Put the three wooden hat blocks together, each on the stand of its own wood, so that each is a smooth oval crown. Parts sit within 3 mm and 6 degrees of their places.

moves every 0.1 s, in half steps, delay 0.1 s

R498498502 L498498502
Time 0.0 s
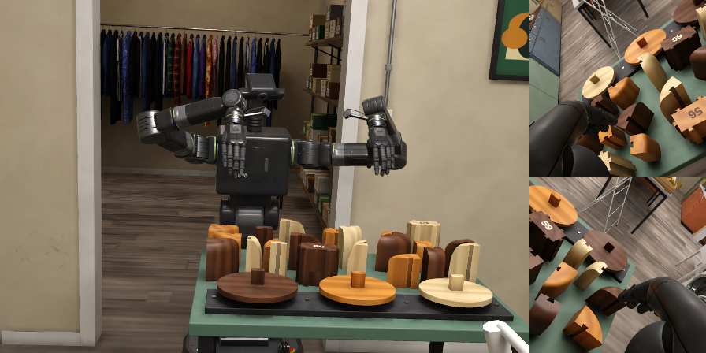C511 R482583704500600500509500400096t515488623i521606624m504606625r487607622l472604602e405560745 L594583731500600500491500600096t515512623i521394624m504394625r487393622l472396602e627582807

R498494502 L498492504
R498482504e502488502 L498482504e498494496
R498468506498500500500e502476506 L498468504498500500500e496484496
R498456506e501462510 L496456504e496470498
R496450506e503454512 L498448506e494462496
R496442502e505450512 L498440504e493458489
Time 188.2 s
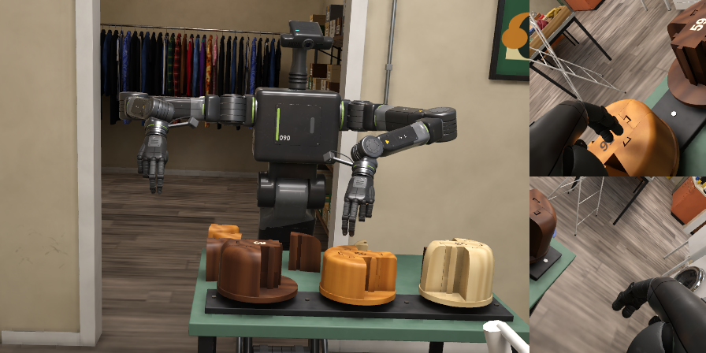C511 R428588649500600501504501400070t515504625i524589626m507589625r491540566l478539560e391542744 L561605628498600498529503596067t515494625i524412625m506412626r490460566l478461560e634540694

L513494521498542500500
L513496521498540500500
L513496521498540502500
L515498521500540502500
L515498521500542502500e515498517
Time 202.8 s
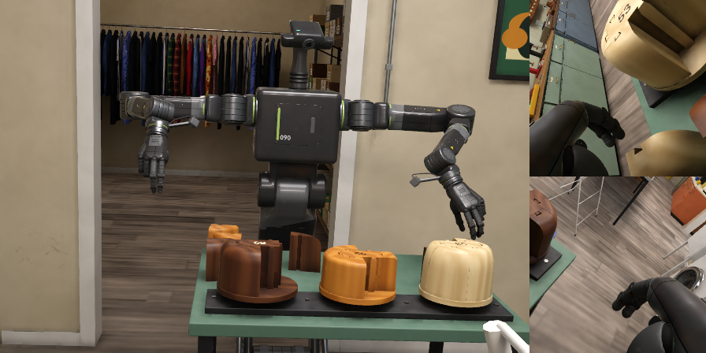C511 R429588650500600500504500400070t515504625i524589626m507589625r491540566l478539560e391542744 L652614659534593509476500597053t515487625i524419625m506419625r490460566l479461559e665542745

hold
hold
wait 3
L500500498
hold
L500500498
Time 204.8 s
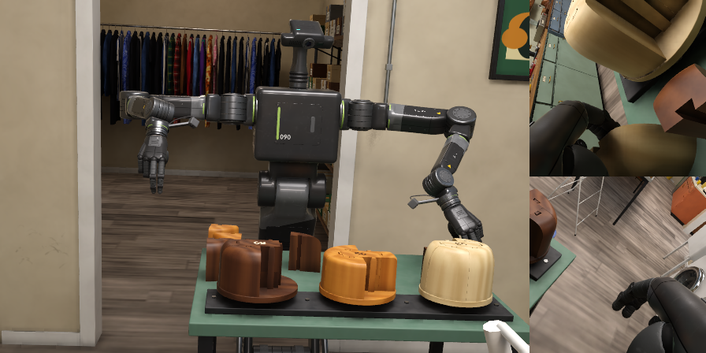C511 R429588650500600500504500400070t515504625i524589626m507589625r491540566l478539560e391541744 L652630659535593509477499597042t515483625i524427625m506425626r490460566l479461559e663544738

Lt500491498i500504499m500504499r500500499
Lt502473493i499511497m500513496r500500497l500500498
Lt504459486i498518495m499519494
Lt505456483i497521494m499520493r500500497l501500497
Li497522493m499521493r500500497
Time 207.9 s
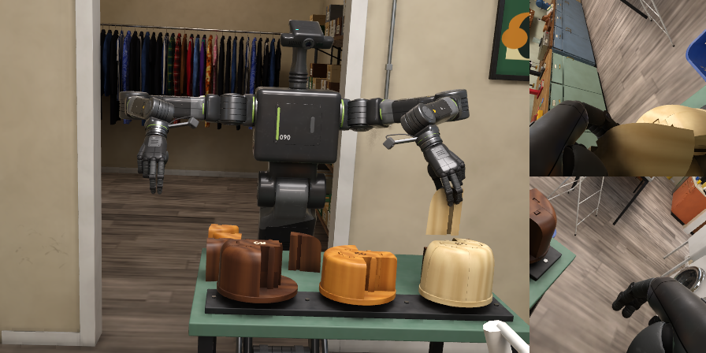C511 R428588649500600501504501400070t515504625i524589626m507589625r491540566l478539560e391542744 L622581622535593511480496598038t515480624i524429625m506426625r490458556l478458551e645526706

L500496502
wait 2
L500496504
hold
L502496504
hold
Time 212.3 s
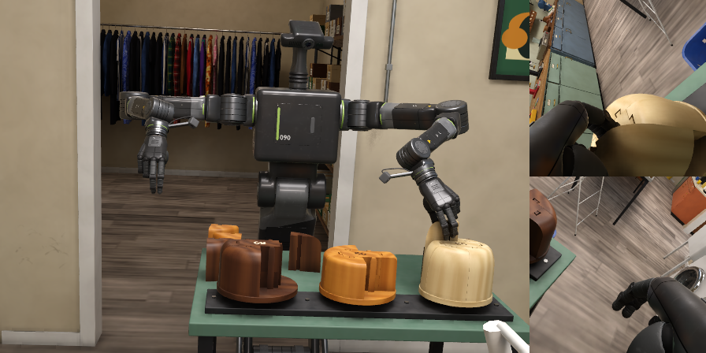C511 R428588649500600501504501400070t515504625i524589626m507589625r491540566l478539560e391542744 L622604623536593508480500598043t515482624i524426625m506423625r490458556l478458551e645536705

Lt500510500i500489500m500489500r500502503l501503503
Lt500507500i500491500m500491500r500501506l500501504
Li500495500m500496500r500501504l501502504
Lm500502500r500500503l500501505
Li500501500m500503500r500500502
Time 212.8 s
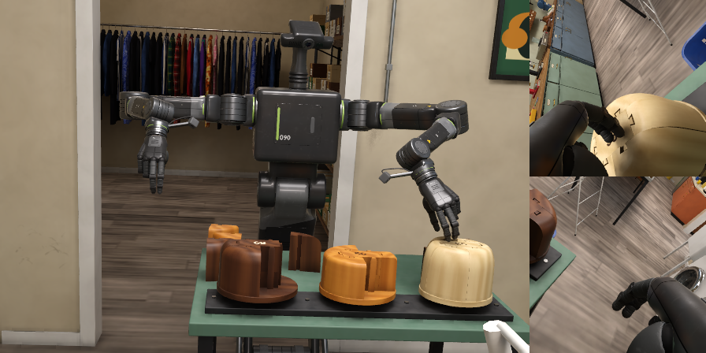C511 R428588649500600501504501400070t515504625i524589626m507589625r491540566l478539560e391542744 L621604624536593508480499598061t515490625i524416626m506413625r490460560l478460554e645536705

L502498500t500499500l500500503
Lr500500502
Lm500501500r500500502l501500502
Lr500500502
Lr500500502
hold
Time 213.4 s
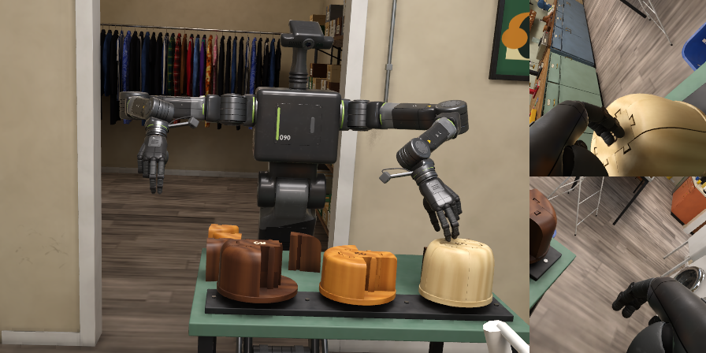C511 R428588649500600501504501400070t515504625i524589626m507589625r491540566l478539560e391542744 L622604623536593508480499598059t515490624i524417625m506416625r490460564l479461559e645536705

L502490504500504500500
L503474508500510502500
L505466514500520504500
L506474523497528508500
L506486526499536508500t500505500i500495500m500495500
L508494529499538510500
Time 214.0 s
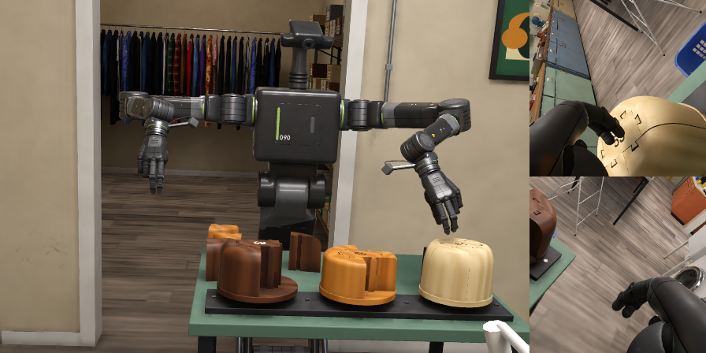C511 R428588649500600501504501400070t515504625i524589626m507589625r491540566l478539560e391542744 L622599625534594503492499600058t515490624i524417625m506416625r490460566l479461560e650534711

L508498527501540510500e532500552
L508500527501538510500
L506500526501538508500
L506500526503538508500
L508498525503540508500
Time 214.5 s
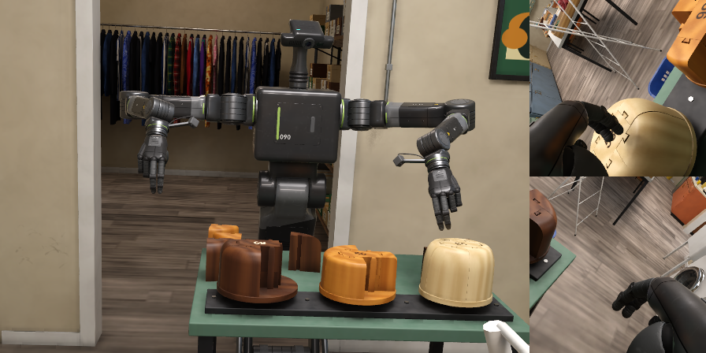C511 R429588650500600500504500400070t515504625i524589626m507589625r491540566l478539560e391541744 L623599632526596494525499597068t515495624i524412626m506412625r490460566l479461560e658535723

L508496525503540508500
L508498525503538508500
L506500525505538508500
L506502525505538508500
L508504525506540506500
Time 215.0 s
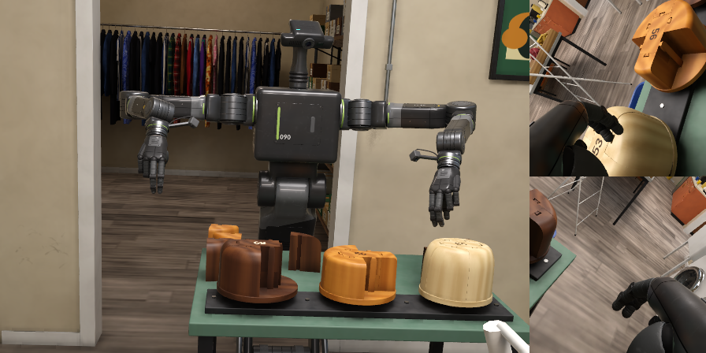C511 R429588650500600500504500400070t515504625i524589626m507589625r491540566l478539560e391541744 L624599638517598490556499583068t515495624i524412626m506412625r490460566l479461560e661537732

L508510525506540506500
L506516525508540507500
L506522525508540507500
L504524522508540505500
L504526522508538505500e495506484
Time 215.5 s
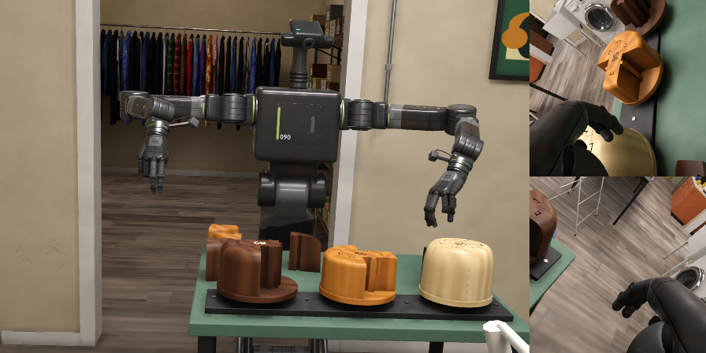C511 R429588650500600500504500400070t515504625i524589626m507589625r491540566l478539560e391541744 L626602644507599491580500560068t515495624i524412626m506412625r490460566l479461560e662540733

L504528522508538505500e495504480
L506532523508538505500
L506536523508540503500
L504534522508538503500
L505534520508536503500
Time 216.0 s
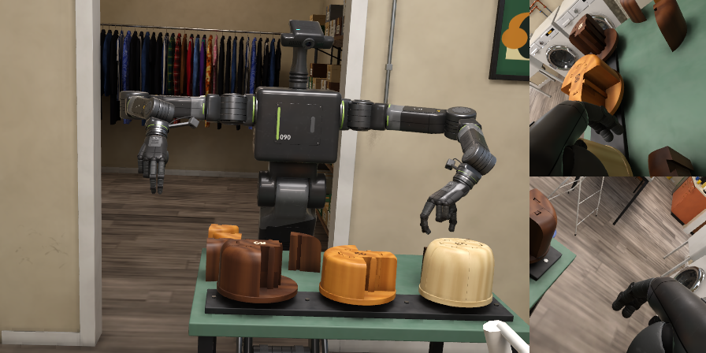C511 R429588650500600500504501400070t515504625i524589626m507589625r491540566l478539560e391541744 L627610649501600496595500530068t515495624i524412626m506412625r490460566l479461560e660542729

L503532516506528500500
L501532510504516500500
L502524506
L502512502
hold
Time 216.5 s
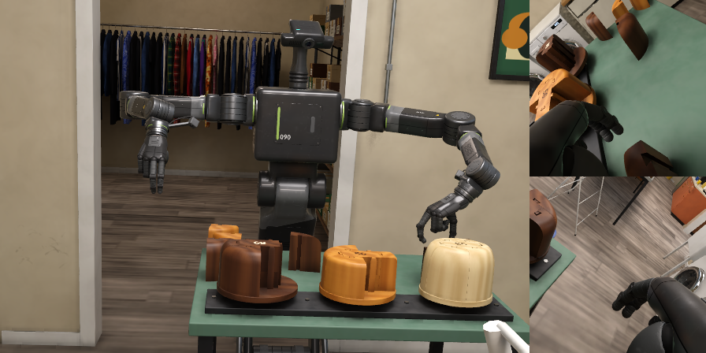C511 R429588649500600501504501400070t515504625i524589626m507589625r491540566l478539560e391541744 L627618653500600500599500510068t515495624i524412626m506412625r490460566l479461560e658546724

hold
hold
L498516502
L498534502t500497500i500502500m500503500
L498550502t500495500i500505500m500505500
L500548500m500505500e493514489
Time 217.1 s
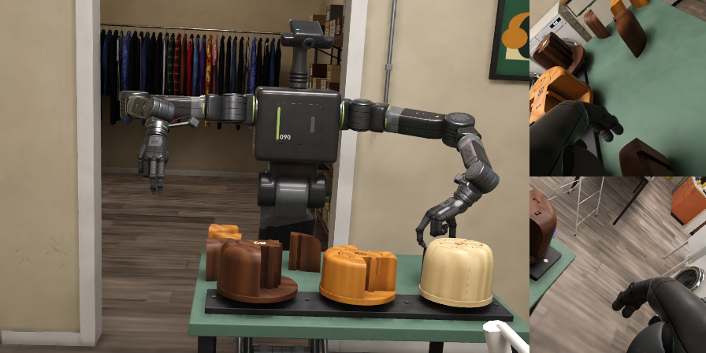C511 R429588650500600500504500400070t515504625i524589626m507589625r491540566l478539560e391541744 L627622653500600500599500510067t515494624i524412625m506412625r490460566l479461560e657547723

L500540502t500496500i500505500m500505500e493508487
L500526500t500496500i500505500m500505500e495506492
Lt500496500i500505500m500505500
Lt500496500i500505500m500505500
Lt500496500i500505500m500505500
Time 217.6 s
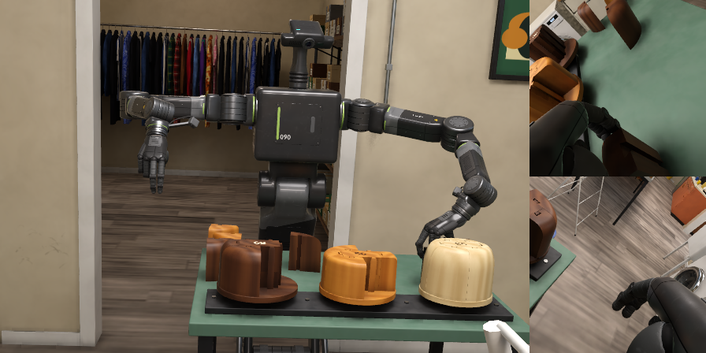C511 R429588649500600500504500400070t515504625i524589626m507589625r491540566l478539560e391541744 L627631653500600500599500510053t515488624i524420626m506420625r490460566l479461560e656550720

Lt500496500i500505500m500505500
Lt500501500i500502500m500501500
Lt501484498i499507499m500507498r500500499l500499499
Lt503467492i498515497m500514495r500500497l500500497
Lt504455485i498521495m499520493
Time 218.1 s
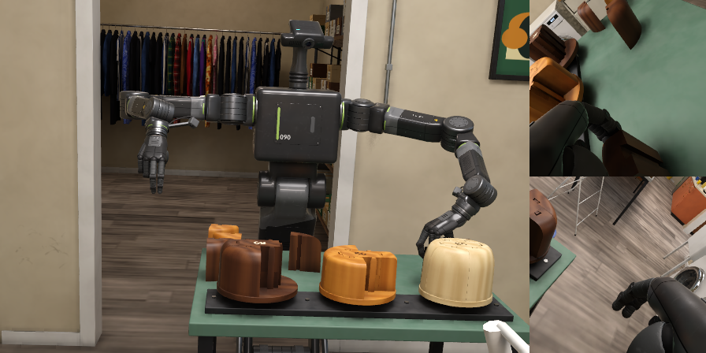C511 R429588650500600501504501400070t515504625i524589626m507589625r491540566l478539560e391541744 L627630653500600500599500510046t515485625i524424626m506424625r490460565l479461559e656550721

Lt504458485i498522494r500500497l501500497
L500498502t504457484i498524493m499523492r500500497l501499497
hold
Lr500500497l500500498
L498496500r499500497l500500498
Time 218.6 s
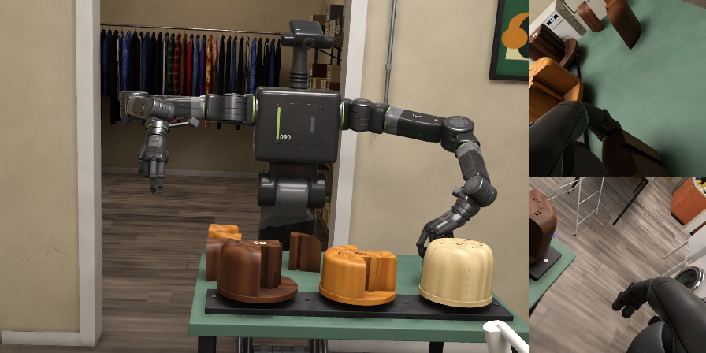C511 R429588650500600501504501400070t515504625i524589626m507589625r491540566l478539560e391541744 L627630653500600500599500510043t515483624i524425625m506424625r491460561l479460555e656550721

L490478497500496500500
L476458492500490500500r500499498l500499498
L451438481498480500500
L428426473498472500500
L414422468500468500500r499499499l500499499
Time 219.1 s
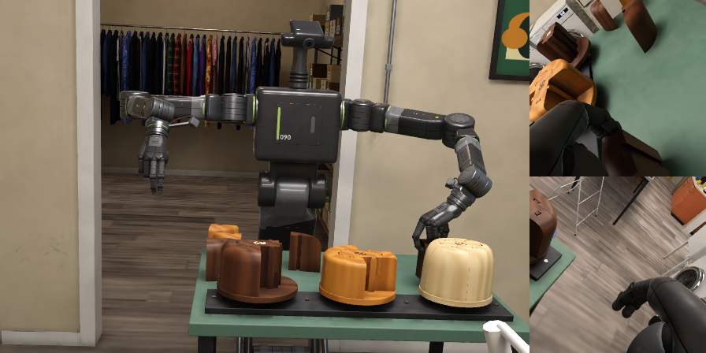C511 R429588649500600501504501400070t515504625i524589626m507589625r491540566l478539560e391541744 L623624651500600500599500517043t515483624i524425625m506425625r490459558l479460552e657547722

L412424466500466500500e495462486
L410428464500464500500e486458475
L410428464498464500500r500499499l500499499e484452475
L408428465498462500500
L410432466500462500500
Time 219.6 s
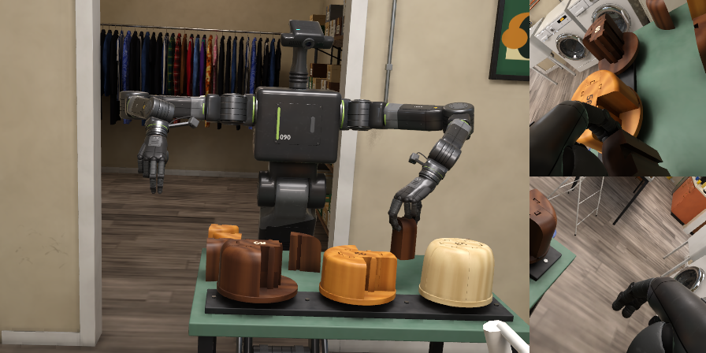C511 R429588649500600501504501400070t515504625i524589626m507589625r491540566l478539560e391541744 L601606642501600499589500545043t515483624i524425625m506425625r490458557l478458551e655538718

L406436463500462502500
L404438461498462500500e448440446
L403442461498460500500e438432445
L403446461498460500500e424426444
L400454463500458500500
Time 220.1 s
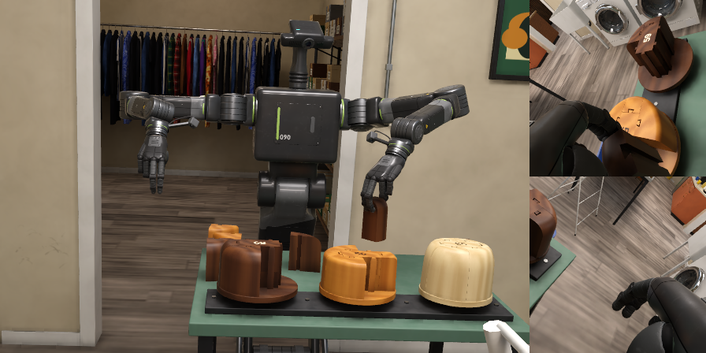C511 R428588649500600501504501400070t515504625i524589626m507589625r491540566l478539560e391541744 L575589631502600499567500574043t515483624i524425625m506425625r490458556l478458551e644524706

L400462463500458500500
L399474461498458500500
L399482459498458500500e385464448
L399490459498458500500e377474451
L403494461498458500500
